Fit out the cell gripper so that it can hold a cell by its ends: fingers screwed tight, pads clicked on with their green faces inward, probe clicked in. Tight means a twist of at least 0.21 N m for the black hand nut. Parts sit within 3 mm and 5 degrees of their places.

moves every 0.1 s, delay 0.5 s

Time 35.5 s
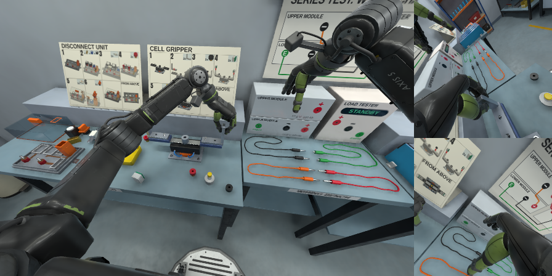C544 R571553352500600500516500599096t515488623i521606624m504606625r487607622l472604602e612541278 L517587355500600500401500515006t514463624i523442625m505442625r490457556l478458551e439566319

Lt502479492i499511496m500511495
L499498499t500492497i500504498m500504498
L499497499t500501500i500499500m500499500
L499496499t500503500i499497500m500497500
L499494498t500504500i500495500m500495500
L499491498t501510500i500490500m500491500r500502503l500501501
L499484498t501508500i500494500m501494500r500502506l501502505
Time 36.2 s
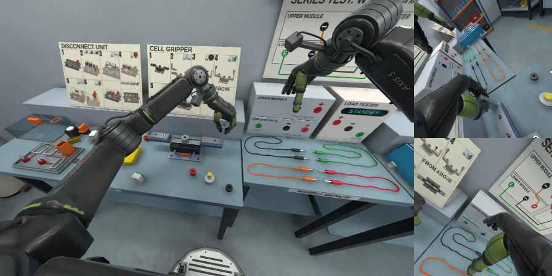C544 R570553352500600500516500599096t515488623i521606624m504606625r487607622l472604602e612541278 L517587355500600500401500515007t514463624i523442625m505441625r490457556l478458551e439565319

L499478497500498500500i500497500r500501504l500502504
L500476491500493500500t501508500i500494500m501493500r500500503l501501506
L501481483500489500500r500500502
L502495473500483500500l501501504
L502512465500478500500i501498500r500500502l500500502
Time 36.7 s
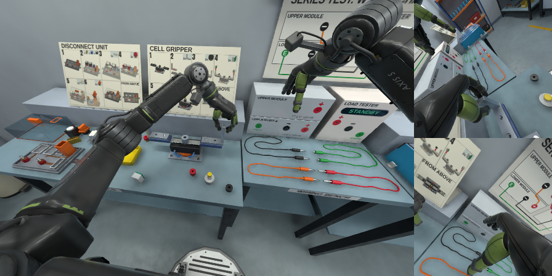C544 R570553352500600500516500599096t515488623i521606624m504606625r487607622l472604602e612541278 L517582354500600500401500515026t514474625i523432625m505432625r490459560l478460554e439563319

L502528459500476500500r500500502l500500501
L503537457500475500500r500500502
L504541456499475500500r500500502
L505543455499475499500
L504541458500476499500r500501501
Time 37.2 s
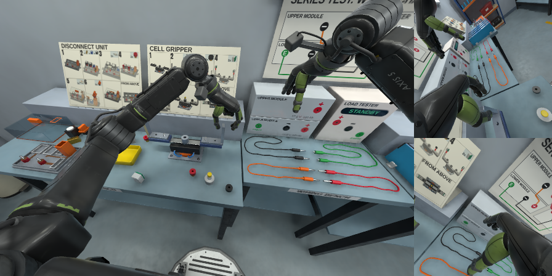C544 R570553352500600500516500599096t515488623i521606624m504606625r487607622l472604602e612541278 L518578344499600500401499489039t515480625i523426625m506426626r490459563l479461559e432564318

L503538463500478500500
L503532471500482500500
L502525480500486500500
L501516488500491500500
L499508494500495500500
